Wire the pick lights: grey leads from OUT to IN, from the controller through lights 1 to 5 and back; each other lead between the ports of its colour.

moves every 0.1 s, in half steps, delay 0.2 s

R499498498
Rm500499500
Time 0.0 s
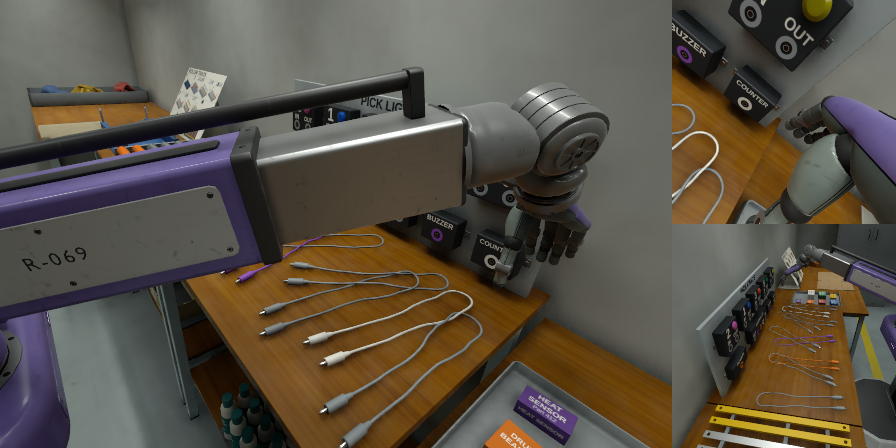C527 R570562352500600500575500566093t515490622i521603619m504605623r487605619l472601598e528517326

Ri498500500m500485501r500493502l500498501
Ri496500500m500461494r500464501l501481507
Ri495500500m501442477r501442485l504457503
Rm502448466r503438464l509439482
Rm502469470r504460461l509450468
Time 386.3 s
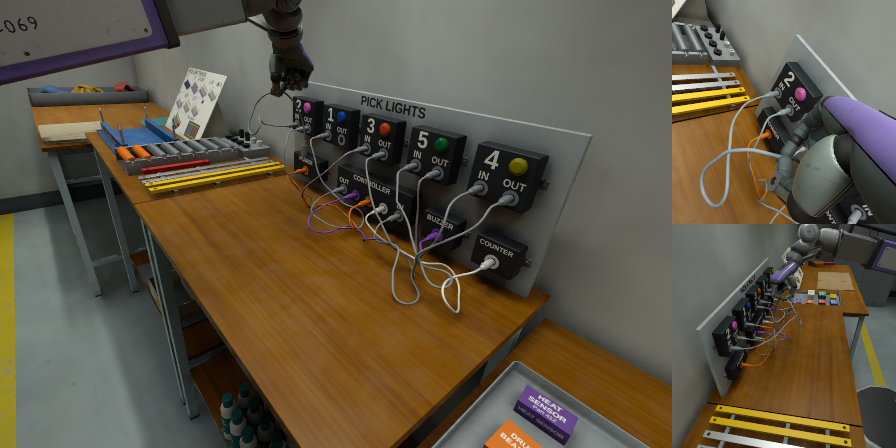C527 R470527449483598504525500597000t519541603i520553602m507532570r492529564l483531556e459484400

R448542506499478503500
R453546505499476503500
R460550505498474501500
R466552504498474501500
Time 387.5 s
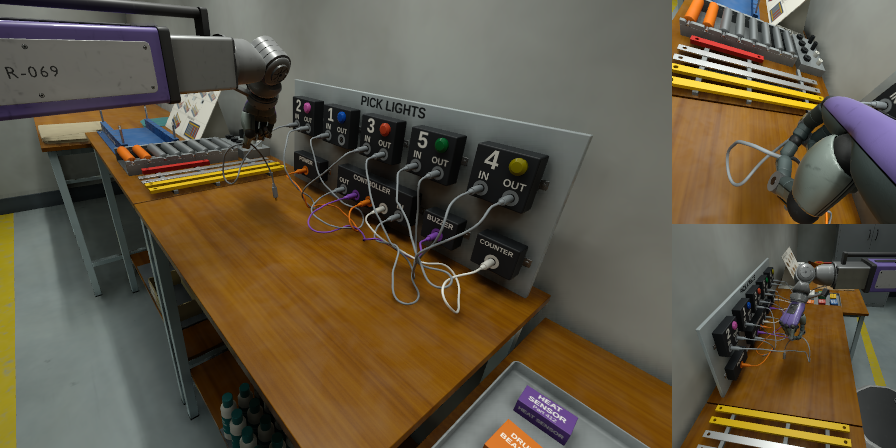C527 R450558449481598491476504597000t519541602i520553602m507532570r492529564l483531556e454509407

R464554486498478501500
R463554484498480501500
R463554484498486501500
R463554484500492500500
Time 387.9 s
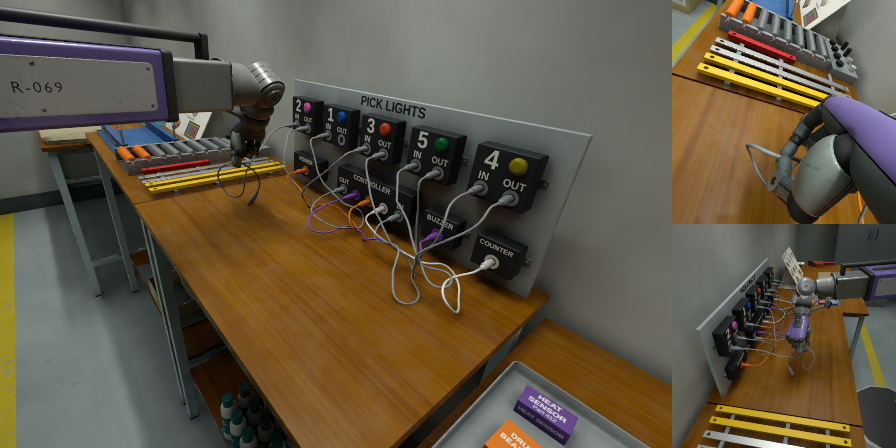C527 R443569447483598488462505592000t519541603i520553602m507532570r492529564l483531556e451518408

R463554484500496500500
R460554484
R460554484
R460552484
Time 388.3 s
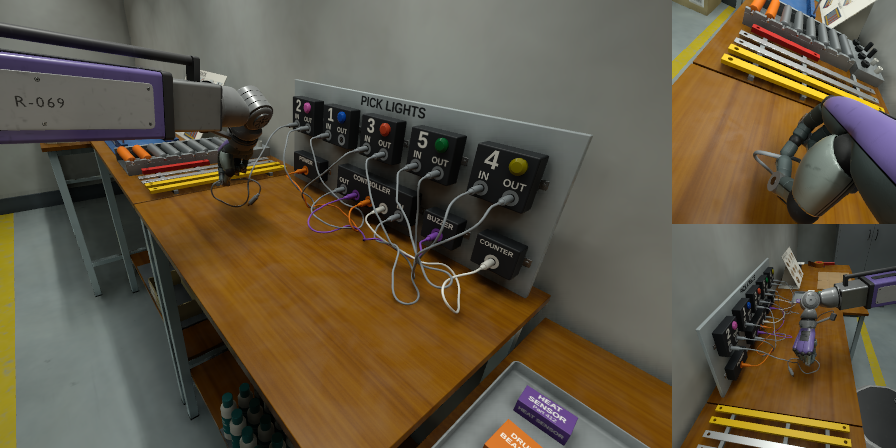C527 R435580444483598486458505591000t519541603i520553602m507532570r492529564l483531556e445527406

R460552484
R461550485
R468542488
R474532491t503523481
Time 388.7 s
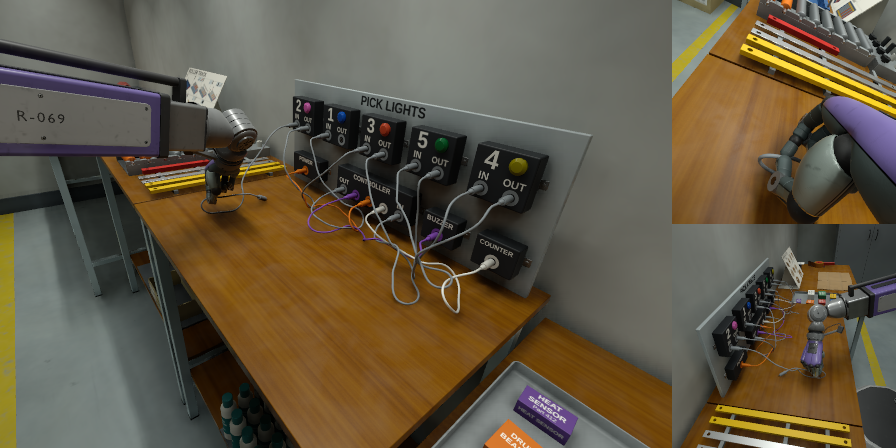C527 R428590441483598486458505591000t519541603i520553602m507532570r492529564l483531556e438535403

R486518493t501517488i504485486m500500503r499500502l501500503
Rt499502497i500499497m500501507r499501506l501499507
Rt498491501i498511502m499503514r499502513l499501509
Rt499489503i498513503m500502509l499502511
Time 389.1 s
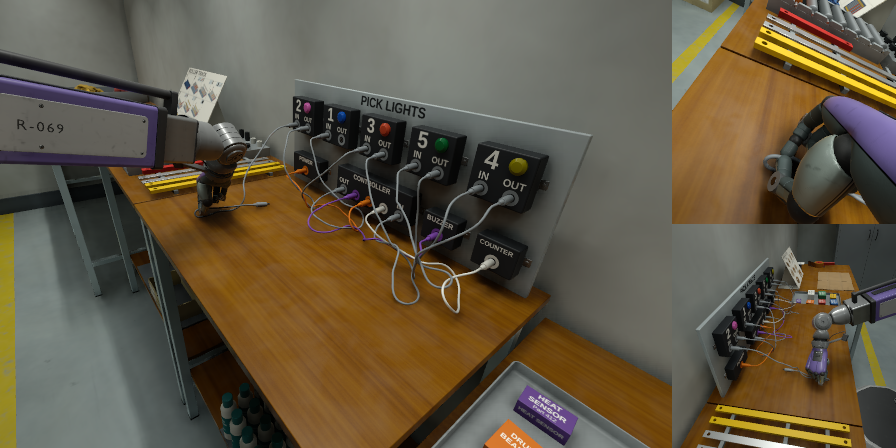C527 R424595440483598486458505591000t518541602i520553602m507532572r492529567l483531559e435538402

Rt500487504i498514504
Rt500494501i499506501m500501503r500501503l500501506
Rt500499499i500501500m499501504r500501501l500500502
Ri500498500m499501503
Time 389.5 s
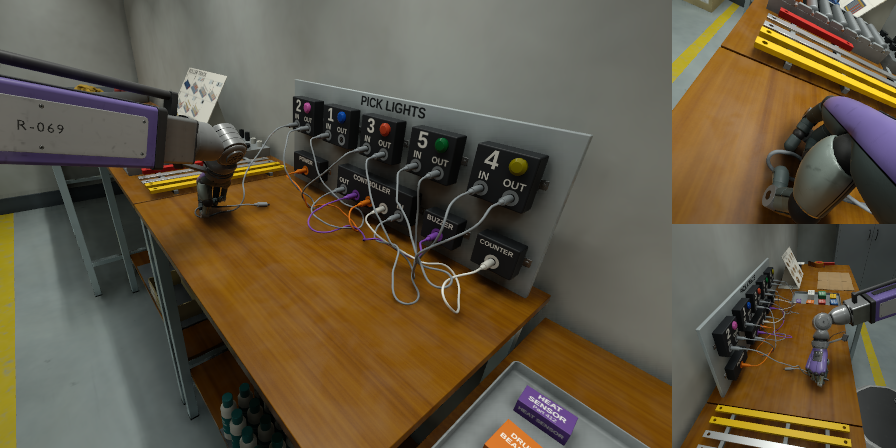C527 R424595440483598486458505591008t517528605i518567605m507534582r491531578l482532569e435539402

Rm500501503l500500501
R501496497i500499500m500501502
R501484497m500501502
R501468497
